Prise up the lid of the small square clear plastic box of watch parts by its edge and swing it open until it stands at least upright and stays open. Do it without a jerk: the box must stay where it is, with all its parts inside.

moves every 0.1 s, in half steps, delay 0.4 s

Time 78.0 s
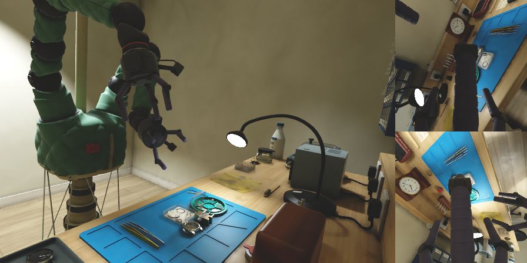C509 R474513381532592478424539552102e381434439 L483538406555523420422549461102e441457512

hold
hold
hold
hold
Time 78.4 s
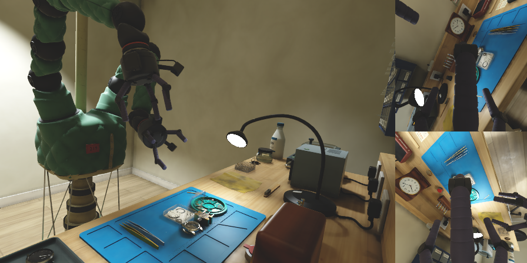C509 R474513381532592478424539552102e381434439 L483538406555523420422549461102e441457512

hold
hold
hold
hold
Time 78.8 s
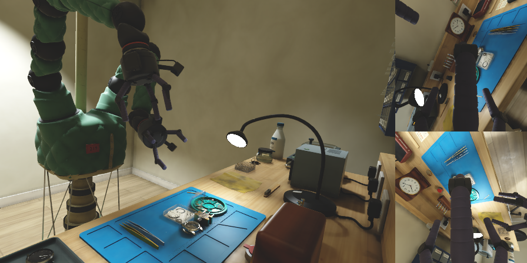C509 R474513381532592478424539552102e381434439 L483538406555523420422549461102e441457512

hold
hold
hold
hold
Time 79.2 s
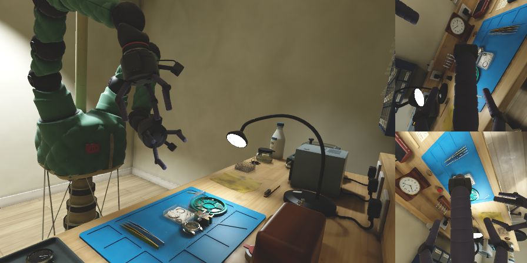C509 R474513381532592478424539552102e381434439 L483538406555523420422549461102e441457512

done
